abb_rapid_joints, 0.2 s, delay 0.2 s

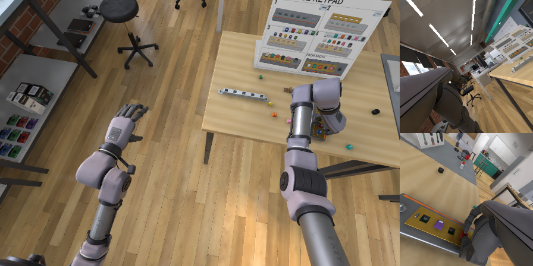R joints 45 4 48 -33 -102 101, 591 -422 26, 0 0 -100, -32 -95 0, 4, tips 15 30 109, 21 54 111, 5 45 63, -12 42 56, -28 39 51. L joints -25 11 138 7 -36 6, 427 271 108, 63 -10 -77, -77 5 -63, 96, tips 15 12 123, 26 -105 124, 5 -106 125, -16 -106 122, -40 -102 103. Torso joints 455. Base. Camera 215 11 683, 35 7 -93, 20 -98 0
T_ROB_R: MoveAbsJ [45.3,4.5,47.6,-33.0,-101.6,100.7], vmax, fine, tool0;
T_ROB_R: g_MoveTo 3.9;
T_ROB_R: Set_thumb [15.1,30.4,109.0];
T_ROB_R: Set_index [21.4,53.7,110.6];
T_ROB_R: Set_middle [5.0,44.9,63.2];
T_ROB_R: Set_ring [-11.7,42.1,56.5];
T_ROB_R: Set_little [-27.6,39.5,51.2];
T_ROB_L: MoveAbsJ [-25.1,10.6,138.1,6.6,-36.1,6.4], vmax, fine, tool0;
T_ROB_L: g_MoveTo 96.0;
T_ROB_L: Set_thumb [15.0,12.0,123.1];
T_ROB_L: Set_index [25.9,-105.5,124.4];
T_ROB_L: Set_middle [5.0,-106.2,125.3];
T_ROB_L: Set_ring [-16.1,-106.3,121.7];
T_ROB_L: Set_little [-39.7,-102.0,103.2];
Set_torso [455.4];
Set_base [0.0,0.0,0.0];

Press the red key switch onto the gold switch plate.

T_ROB_R: MoveAbsJ [44.6,4.4,47.6,-32.9,-101.1,101.2], vmax, fine, tool0;
T_ROB_R: g_MoveTo 0.3;
T_ROB_R: Set_thumb [16.4,40.2,105.2];
T_ROB_R: Set_index [20.4,43.7,103.8];
T_ROB_R: Set_middle [5.0,44.9,63.1];
T_ROB_R: Set_ring [-11.6,42.1,56.4];
T_ROB_R: Set_little [-27.4,39.5,51.1];
T_ROB_L: MoveAbsJ [-25.2,10.8,138.1,6.6,-36.1,6.6], vmax, fine, tool0;
T_ROB_L: Set_thumb [15.0,11.9,123.1];
T_ROB_L: Set_index [25.9,-105.4,124.4];
